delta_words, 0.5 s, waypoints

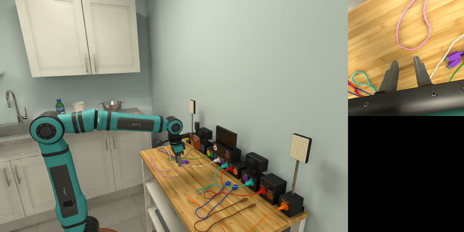R 13 538 953, 12 99 4, -25 -1 97, 29. Camera 1482, -1 27 96, 100 3 0

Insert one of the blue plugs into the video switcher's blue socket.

R right 180 down 2 near 73 tipaway 14 ccw 21 tipright 29 close 1
